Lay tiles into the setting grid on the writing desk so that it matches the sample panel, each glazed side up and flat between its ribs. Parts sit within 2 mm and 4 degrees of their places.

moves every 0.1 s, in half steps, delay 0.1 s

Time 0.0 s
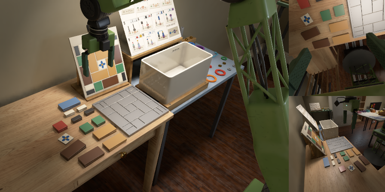C537 R469644473500600500571500571104e555532414

hold
B495500501
B484500505
B469500509
B456500513
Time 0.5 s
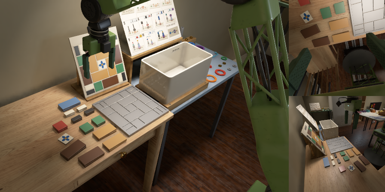C537 R471645469500600500570500571104e556532412

B450501514
B452501514
B460501512
B473502508
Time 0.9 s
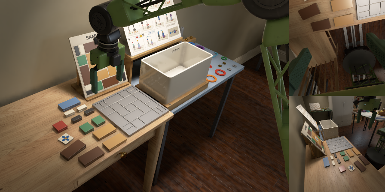C537 R481644447500600500567500574104e568532394

B489501503
hold
hold
hold
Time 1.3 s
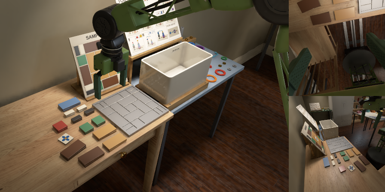C537 R483645443500600500566500575104e572531388

hold
hold
hold
R503502512
R506508530500502500500
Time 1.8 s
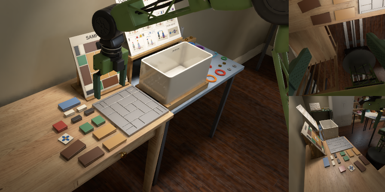C537 R483644443500600500566500575104e572532388

R510524551
R515540565500504500500
R516558574500504500500
R516572574500504500500
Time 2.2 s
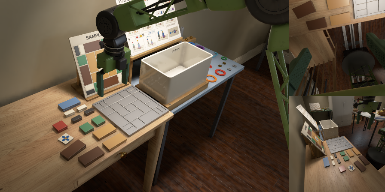C537 R485649452500600500568500574104e570534394

R516588574500504500500
R516596574
R514598568500502500500
R511590555500502500500
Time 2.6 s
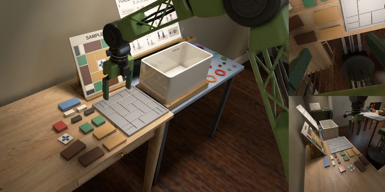C537 R488667468500600500570500572104e565542408

R508564538
R505536521503502501500
R503512508
hold
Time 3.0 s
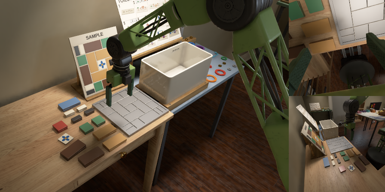C537 R490681477500600500571500571104e560549417

hold
hold
hold
hold
R483510492500498500460
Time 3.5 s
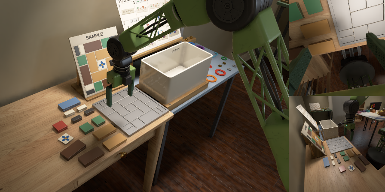C537 R490682477500600500571500571104e560549417

R464524483500496500460
R437544470500492500460
R418554464500490500462
R407564459500490500500
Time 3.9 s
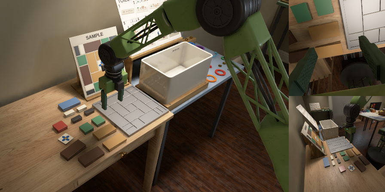C537 R480688473500600500568500574070e554553416

R408562456500490500500
R408560456500488500500
R407562459498488501500
R409560458498490501500
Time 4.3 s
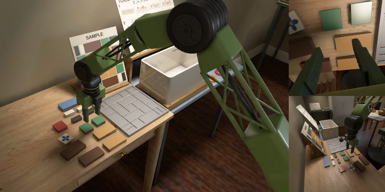C537 R460702464501600500561499579052e538565415

R411556457501490502500
R417548459501490502500
R430540468500492500500
R452532479498494501500
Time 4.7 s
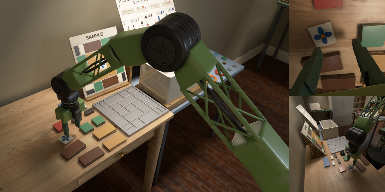C537 R442713455501600500556500583052e523578412

R473526489
R491514497
R496506498501500502500
hold
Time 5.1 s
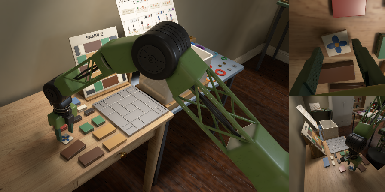C537 R437718452500600499554500584052e518584411

hold
R500512500
R502522499
R502522499
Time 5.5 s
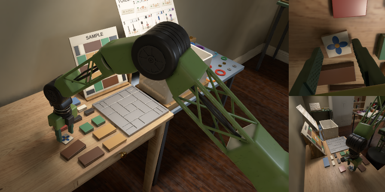C537 R437719452500600500554500584052e517584411

R500512500
R500506500
hold
hold
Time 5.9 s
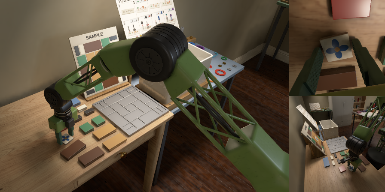C537 R437722452500600500554500584052e516586411

hold
R500500500500498500483
hold
hold
hold
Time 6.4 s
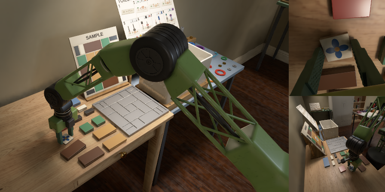C537 R437722452500600500553500585046e517586411

R500498500
R500482500
R502464503
R517454515500502500500
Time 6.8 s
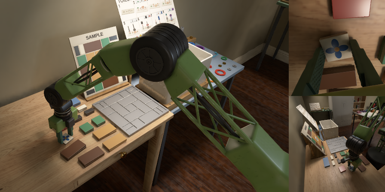C537 R437721452500600500553500585045e517585411

R537456530500504500500
R564464556500506500500
R586478575499508498500
R596492582499510498500
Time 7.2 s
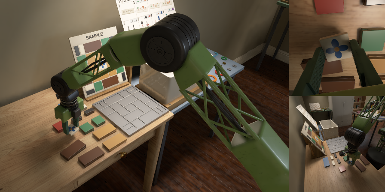C537 R445711459499600500555500583045e524578414

R596496582502510499500
R596500582502510499500
R596500582500510500500
R596498582500508500500
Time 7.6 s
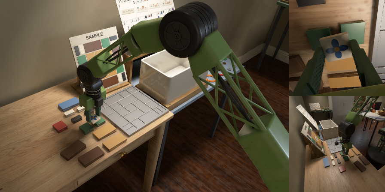C537 R465710477500600500561500579045e536573424

R596498582500508500500
R596504582499510498500
R595504581502510499500
R588512573502508499500
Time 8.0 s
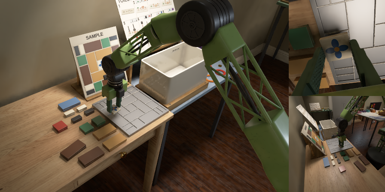C537 R486710495500600499567501575045e548570436

R574516563500506500500
R549520544500504500500
R527516523502504499500
R510510508
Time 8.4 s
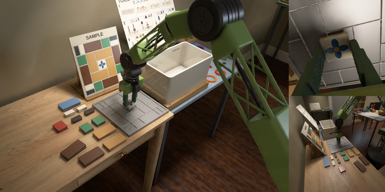C537 R502714508499600499570501571045e557571445

hold
hold
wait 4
R498500501
hold
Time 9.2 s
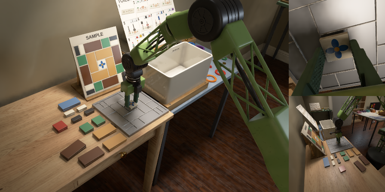C537 R503715509500600500571500571045e557572446

hold
hold
R502510499
R503520498498500501500
R502520499
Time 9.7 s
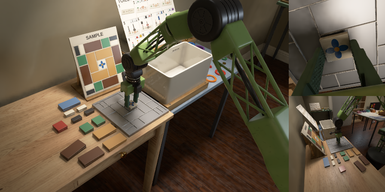C537 R503716509500600500571500571045e557572446

R500512500
hold
hold
hold
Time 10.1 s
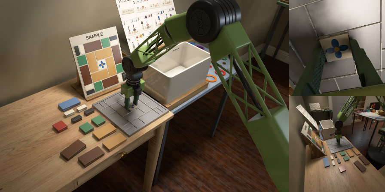C537 R503719509500600500571501571045e556574447

R500500500500498500510
R500500500500498500505
R500500500500500500500
hold
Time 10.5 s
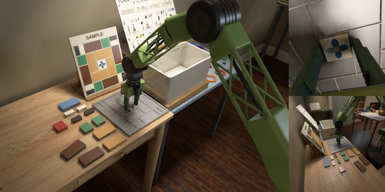C537 R503719509500600500570501571052e556574447

hold
hold
R500492500
R500478500
R489470495
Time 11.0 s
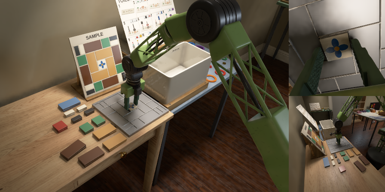C537 R503718509500600500570501571050e556574447

R472474487
R446484476
R418490464
R399496457
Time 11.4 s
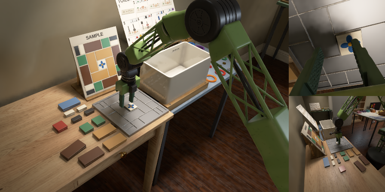C537 R492712504500600500570501571050e552573442

R395498455500498500500
R395498455
R395500455500498500500
R395502455
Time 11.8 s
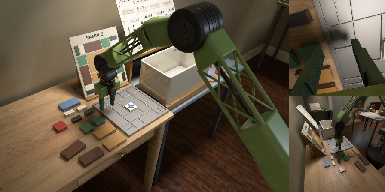C537 R472712496500600500570500572050e542577437

R395502455
R401506456
R409512462
R432514471500498500500
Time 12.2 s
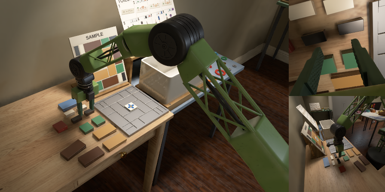C537 R450713486500600500570500572050e529585430

R459514482
R481510493
hold
hold
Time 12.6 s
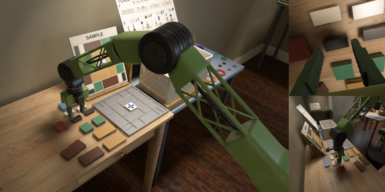C537 R442715483501600500569500572050e523591428

hold
hold
R499512498501500502503
R499522498
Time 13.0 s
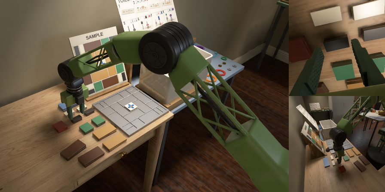C537 R442716483500600500569500572051e523591428

R500524500
R500514500
R500506500
hold
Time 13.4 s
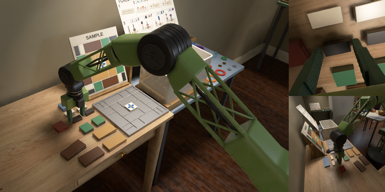C537 R442720483500600500569500572053e522592428

hold
hold
R500500500500500500483
hold
hold
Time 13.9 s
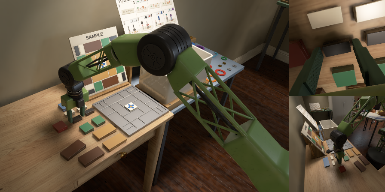C537 R442720483500600500569500572050e522592428

hold
R500496500
R500482500
R502466503
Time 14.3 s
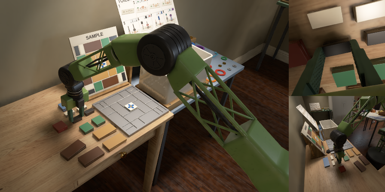C537 R442719483500600500569500572045e522592428

R516460516
R532466534
R557478560
R576488584
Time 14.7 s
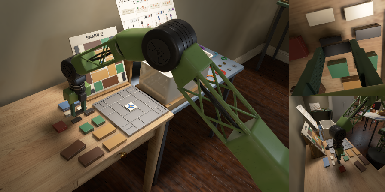C537 R446712486500600500569500573045e526588429

R585494595
R586496592500502500500
R586498592
R587500593
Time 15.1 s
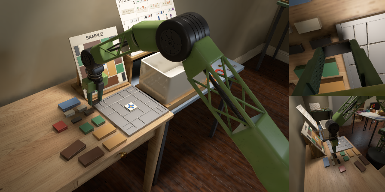C537 R463710505499600500569501572045e536586440

R587502593
R584500593501502497500
R584500593
R583506591500502500500
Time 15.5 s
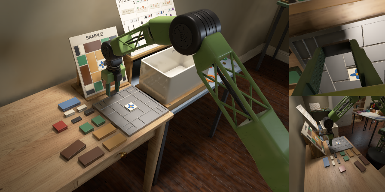C537 R481710525500600500570500572045e547587452

R579514585
R565518572
R544520548
R525516527
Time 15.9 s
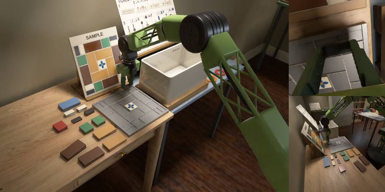C537 R499713545500600499570501571045e558592465

R508510509
hold
R500500500
hold
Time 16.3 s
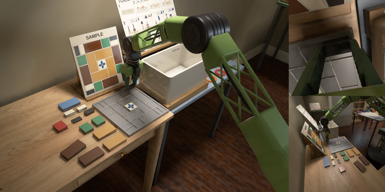C537 R501715547500600500570500571045e558593466

R500502500
R500510500
R500520500
R500520500501502502500
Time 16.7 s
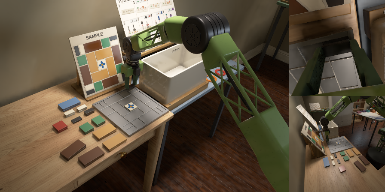C537 R501716547500600500570500571045e558594466

R500512500
R500504500
hold
hold
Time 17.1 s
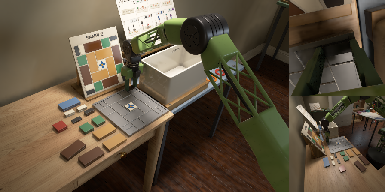C537 R501719547499600500571500570045e558595467

R500500500500500500510
R500500500500500500505
hold
hold
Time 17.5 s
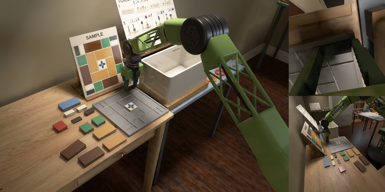C537 R501719547499600500571500570052e558595467

R500498500
R500484500
R496472498
R483470485
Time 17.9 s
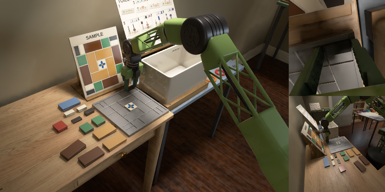C537 R501718547499600500571500570050e558594466

R464478471
R435486450
R414490433
R403496423
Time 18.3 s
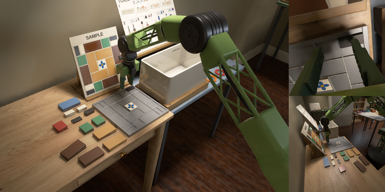C537 R493713541499600500571500570050e554591461

R403498423
R403500423499500498500
R403500423
R403502423
